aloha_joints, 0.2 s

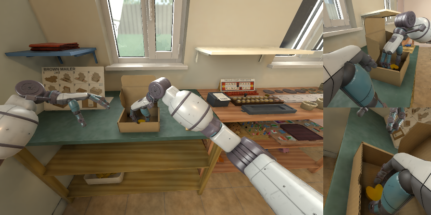R joints 95 20 -50 95 62 -80 -7, 785 86 23, 4 -2 -100, 43 90 0, 45, tips 21 25 153, 30 90 154, 6 91 154. L joints 75 46 -11 90 103 -85 -20, 753 311 103, -17 -52 -84, -64 70 -31, 116, tips 21 10 153, 30 -126 155, 6 -126 154. Torso joints 274. Base. Head -3 33. Camera 268 -5 444, 84 -4 -54, -5 -100 0
[1.314, 0.800, -0.195, 1.566, 1.803, -1.487, -0.353, 0.98, 0.021, 0.010, 0.153, 0.030, -0.126, 0.155, 0.006, -0.126, 0.154, 1.660, 0.342, -0.878, 1.662, 1.079, -1.399, -0.124, 0.38, 0.021, 0.025, 0.153, 0.030, 0.090, 0.154, 0.006, 0.091, 0.154, 0.274, 0.000, 0.000, 0.000, -0.053, 0.568]

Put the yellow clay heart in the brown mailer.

[1.315, 0.799, -0.195, 1.565, 1.803, -1.487, -0.353, 0.97, 0.021, 0.010, 0.152, 0.030, -0.126, 0.155, 0.006, -0.127, 0.154, 1.660, 0.341, -0.882, 1.659, 1.077, -1.402, -0.125, 0.41, 0.021, 0.023, 0.153, 0.030, 0.093, 0.154, 0.006, 0.093, 0.154, 0.274, 0.000, 0.000, 0.000, -0.052, 0.570]
